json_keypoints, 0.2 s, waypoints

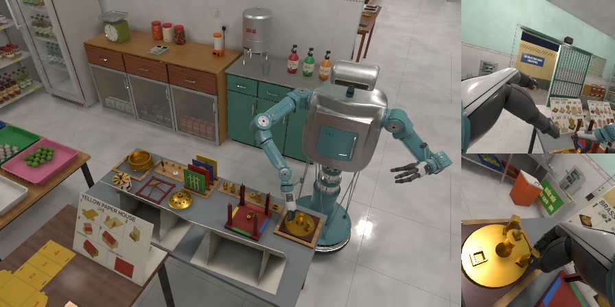R 549 -91 88, 3 4 -100, 87 50 5, 11, tips 15 33 124, 20 58 126, 4 59 125. L 415 292 429, 32 -86 -39, -90 -14 -41, 96, tips 15 12 123, 21 -106 124, 4 -106 125. Base. Camera 1636 136 1404, -68 -35 -64, -45 89 -1
{"right": {"points": [546.0, -96.4, 207.8, 536.0, -98.7, 87.3, 562.9, -83.4, 88.7], "thumb": [14.7, 32.6, 124.1], "index": [20.4, 58.0, 125.9], "middle": [3.7, 59.1, 125.1]}, "left": {"points": [376.6, 395.1, 476.5, 362.3, 283.3, 405.4, 466.8, 299.8, 453.0], "thumb": [15.1, 11.9, 123.1], "index": [21.2, -105.6, 124.3], "middle": [4.1, -106.1, 125.3]}, "base": [0.0, 0.0, 0.000]}

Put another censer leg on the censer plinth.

{"right": {"points": [546.1, -96.4, 207.6, 540.9, -96.1, 87.3, 558.2, -86.2, 88.2], "thumb": [15.2, 41.6, 121.6], "index": [20.4, 51.0, 123.4], "middle": [3.9, 55.8, 124.1]}, "left": {"points": [376.7, 395.2, 476.3, 362.3, 283.3, 405.3, 466.8, 299.8, 452.9]}}
